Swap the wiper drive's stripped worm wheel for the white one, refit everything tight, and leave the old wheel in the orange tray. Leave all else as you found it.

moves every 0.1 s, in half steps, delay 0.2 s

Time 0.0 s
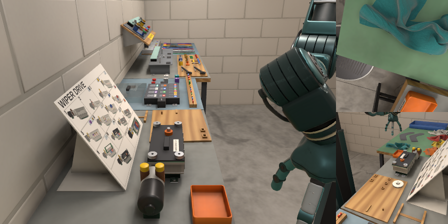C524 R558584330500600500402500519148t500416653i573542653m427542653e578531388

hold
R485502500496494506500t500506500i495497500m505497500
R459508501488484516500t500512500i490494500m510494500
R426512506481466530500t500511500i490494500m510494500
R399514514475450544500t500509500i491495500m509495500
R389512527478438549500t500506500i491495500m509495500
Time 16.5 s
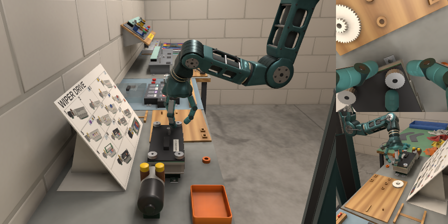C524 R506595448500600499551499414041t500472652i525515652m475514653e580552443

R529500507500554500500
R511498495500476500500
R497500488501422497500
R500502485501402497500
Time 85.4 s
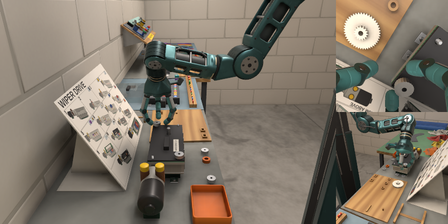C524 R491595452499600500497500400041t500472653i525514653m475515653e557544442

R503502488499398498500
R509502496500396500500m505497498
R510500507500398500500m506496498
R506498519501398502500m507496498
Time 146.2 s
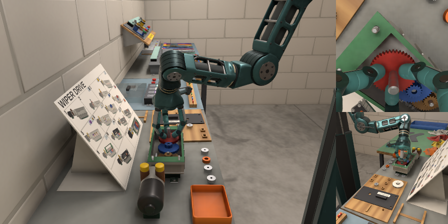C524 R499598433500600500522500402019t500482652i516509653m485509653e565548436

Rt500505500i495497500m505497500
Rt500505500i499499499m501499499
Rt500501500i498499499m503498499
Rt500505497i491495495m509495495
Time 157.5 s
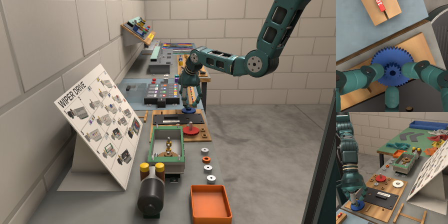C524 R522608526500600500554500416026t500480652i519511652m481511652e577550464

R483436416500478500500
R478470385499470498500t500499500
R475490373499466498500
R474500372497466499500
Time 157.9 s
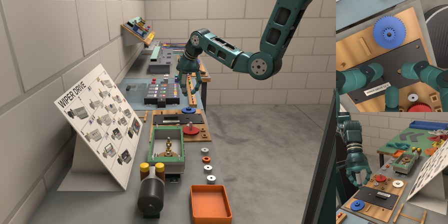C524 R519591513500600501563501422027t500479652i519511652m481511652e579551460

R475502373498464501500
R475502373498460501500
R474502372498458501500
R474502372498458501500
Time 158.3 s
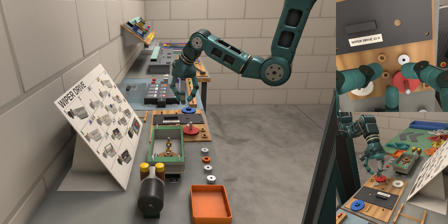C524 R514591486500600501581500441027t500478652i519511652m481511652e585553450

R474502372497458499500
R474500372497458499500
R473500370498458501500
R474502372498460501500
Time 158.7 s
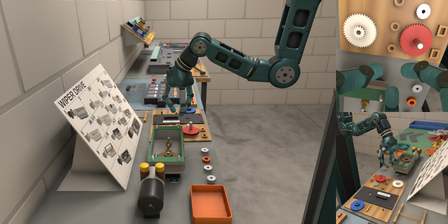C524 R508591458500600501595500469027t500478652i519511652m481511652e587553446

R472502372498460501500
R471502371498462501500
R473506370497462499500
R477526394497468499500
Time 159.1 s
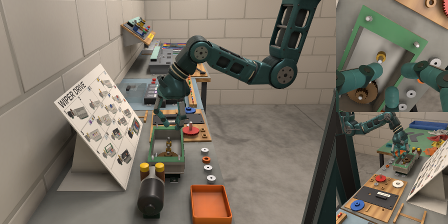C524 R502591431500600501600500498027t500478652i519511652m481511652e583553443

R485554432498480501500
R493562468498490501500
R498550490498494501500
R500530500
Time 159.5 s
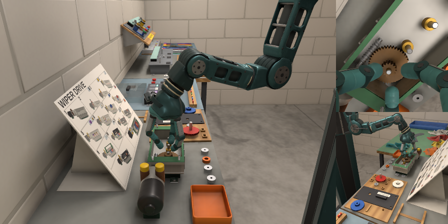C524 R498598412501600501598499518027t500478652i519511652m481511652e576551438

hold
hold
hold
Rt500504500i496498500m504498500
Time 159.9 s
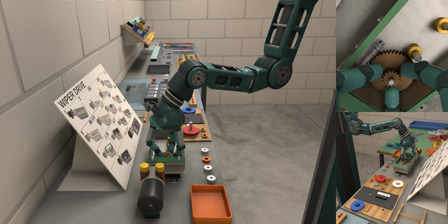C524 R498604411500600500598500520027t500478652i519511652m481511652e577551438

hold
Rt500504500
Rt500504500i496498500m504498500
Rt500504500i496498500m504498500
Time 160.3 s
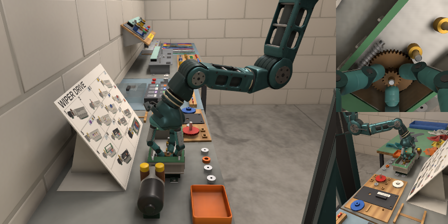C524 R498604411500600500598500520021t500481652i516509652m484509652e577551438

Rt500499500i496498500m499500500
Rt500502499i497498498m503498498
Rt500507497i492496496m509495496
Rt500510496i490494494m513493494
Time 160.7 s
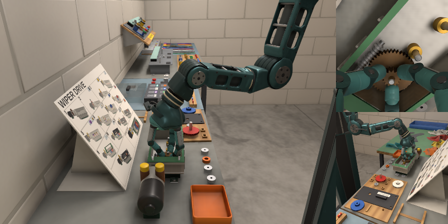C524 R498603411500600500598500520018t500482653i514508653m484509653e577551438

Rt500507496i492495495m509494495
R500488500t500507497
R500462500500502500500m509494495
R505434491
R517414473500496500500t500508496i491495495m509494495
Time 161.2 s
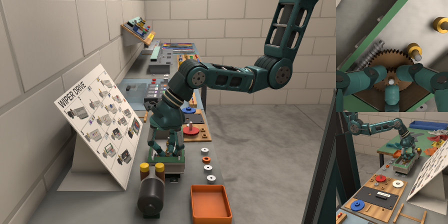C524 R498603411500600500598500520015t500483652i513508652m486508652e577551438

R536428447500488500500t500509496i490494495m511493495
R556462419500480500500t500510496i489493494m512492494
R570490401502476499500t500510495m512492493
R572500396499476498500m512492493
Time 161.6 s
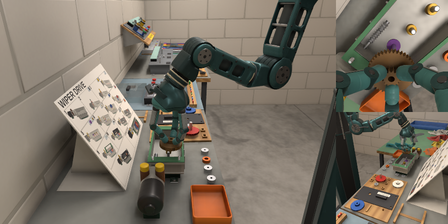C524 R502588405500600500597501523015t500484652i513508652m486508652e576551436

R570510401499476498500i488493494m512492493
R564526408499478498500
R548550431499484498500
R524576465497492499500
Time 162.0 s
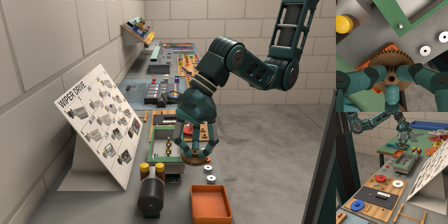C524 R517587384500600500592500540015t500484652i513508652m486508652e580551432

R508582492
R501564502
R499538503
R498516501
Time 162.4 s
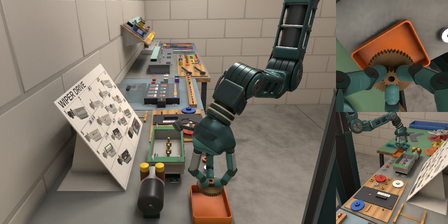C524 R524601374500600500588499547015t500484652i513507652m486508652e583552431

hold
hold
hold
R501528502
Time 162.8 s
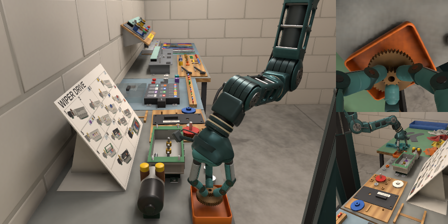C524 R524606374500600500589500546015t500484652i513507652m486508652e583552432

R503554501
R503546501m512492493
R499518498i489492493m512492493
R499504498i489492493m512492493
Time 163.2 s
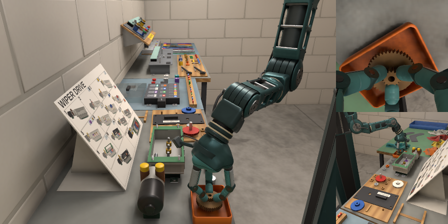C524 R524614374501600500589499546015t500484652i513507652m486508652e583552432

R500500500i489492493m512492493
Ri489492493m512492493
Ri489492493m512491493
Rt500508497i492494495m509493495
Rt500503499i497498499m503498499
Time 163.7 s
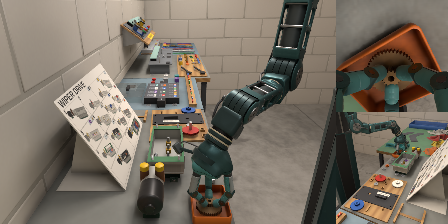C524 R524615374500600500589500546015t500484652i513507652m486508652e583552432

Rt500499500i501500500m499500500
Rt500499500m499501500
Rt500498500i501501500m499501500
Rt500498500i502501500m498501500
Rt500494500i506503500m495503500
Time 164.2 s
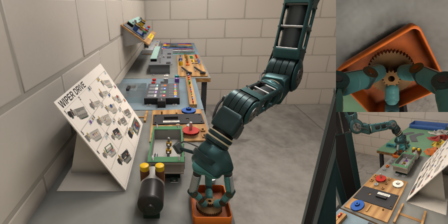C524 R524615374500600500589500546019t500482652i515508652m484509652e583552432

Rt500493500m494503500
Rt500493500m496502500
Rt500495500i502501500
R500496500t500498500
R500476500t500501500
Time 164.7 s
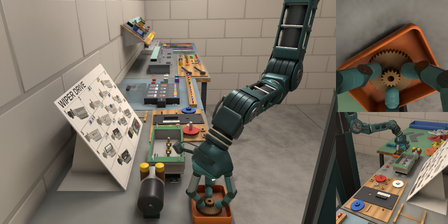C524 R524615374500600500589500546031t500475652i520511652m480512652e583552432

R500448500t500506498i492496497m508495497
R498416505t500516493i480488489m521488489
R493398518500504500500t500501500i499500500m501499500
R481416552502514499500t500496503i509505504m492505504
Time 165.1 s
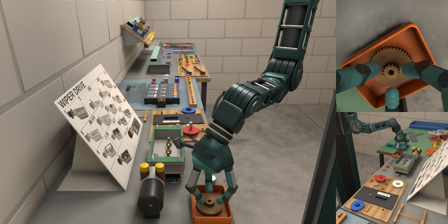C524 R524607374500600500589500546024t500477651i516509651m483510651e583552432

R469448588502524499500
R461476611502528499500m493504502
R460494618500530500500
R460500618500530500500
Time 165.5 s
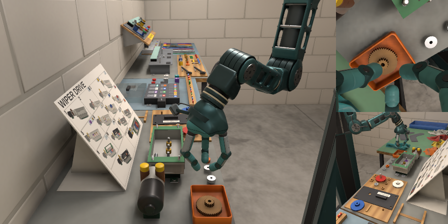C524 R519591388500600500594500535029t500476652i520511652m481511652e584552437

R459500616502532499500
R458502617503532501500
R458502617503532501500
R458500617503532501500
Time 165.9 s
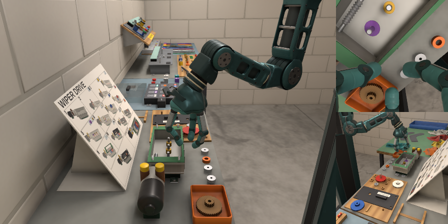C524 R512591410501600499599500516032t500476653i521512653m479512652e586553441

R457500615502532499500
R458500617502532499500
R458502617503532501500
R458504617503532501500
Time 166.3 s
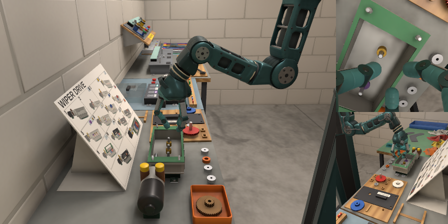C524 R503591435501600499600499492032t500476653i521512653m479512652e583553444

R458512613501530502500
R467542589501524502500
R476572561503516501500
R490572531
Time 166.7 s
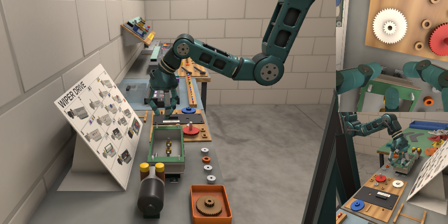C524 R494592461500600499595499469032t500476653i521512653m479512652e574551448

R497554508
R499530498501498502500
hold
hold
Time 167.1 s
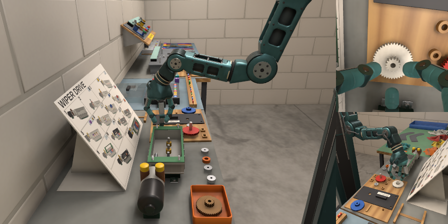C524 R491607469500600500593499462032t500476653i521512653m479512652e572550450

hold
R500516500
R501532502
R503534503
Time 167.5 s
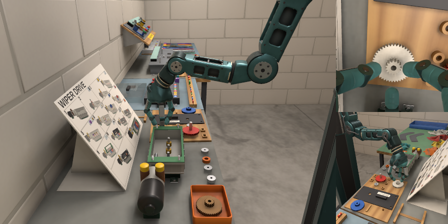C524 R491607469500600500593500463032t500476653i521512653m479512652e572550450

R501524502
R500514500
hold
hold
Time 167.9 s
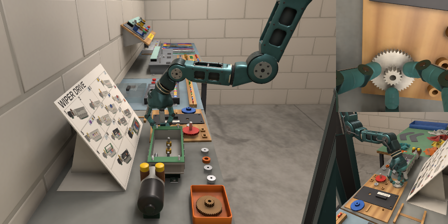C524 R492613469500600500593500463032t500476653i521512653m479512652e572550450

Rt500503500i498499500m502499500
Rt500505500i496498500m504498500
Rt500505500
Rt500505500i496498500m504498500
